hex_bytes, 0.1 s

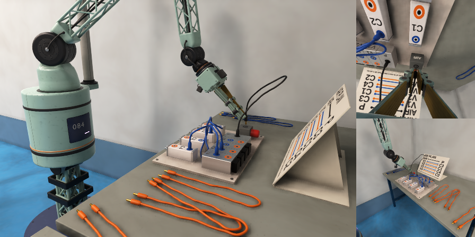R 273 296 1060, 61 72 -33, 48 0 88, 11. Base. Camera 1208, 0 29 96, 100 0 0

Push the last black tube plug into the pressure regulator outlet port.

8307FF835800800800FFF800800800
